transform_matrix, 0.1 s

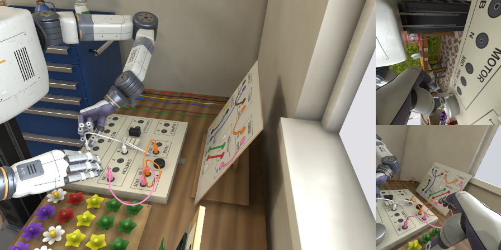R 463 -207 187, 4 56 -83, 67 60 44, 96, tips 15 -12 123, 21 106 124, 4 106 125, -13 107 122, -28 104 102. L 342 -8 84, 15 -76 -64, 98 17 3, 0, tips 14 -38 124, 16 -58 125, 7 -45 63, -10 -43 56, -22 -42 51. Base. Camera 850 -546 661, -26 76 -60, 94 34 2
right matrix: -0.743 0.668 0.042 0.463 0.570 0.598 0.563 -0.207 0.351 0.442 -0.825 0.187; gripper: 0.096; thumb: 0.015 -0.012 0.123; index: 0.021 0.106 0.124; middle: 0.004 0.106 0.125; ring: -0.013 0.107 0.122; little: -0.028 0.104 0.102
left matrix: -0.086 0.985 0.152 0.342 0.630 0.172 -0.757 -0.008 -0.772 0.030 -0.635 0.084; gripper: 0.000; thumb: 0.014 -0.038 0.124; index: 0.016 -0.058 0.125; middle: 0.007 -0.045 0.063; ring: -0.010 -0.043 0.056; little: -0.022 -0.042 0.051
base: 0.000 0.000 0.000

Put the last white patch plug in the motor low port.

right matrix: -0.742 0.669 0.042 0.463 0.570 0.598 0.564 -0.207 0.352 0.442 -0.825 0.187
left matrix: -0.085 0.985 0.152 0.342 0.630 0.172 -0.757 -0.008 -0.772 0.031 -0.635 0.077; thumb: 0.017 -0.053 0.119; index: 0.019 -0.042 0.119; middle: 0.007 -0.045 0.062; ring: -0.011 -0.044 0.055; little: -0.021 -0.042 0.051
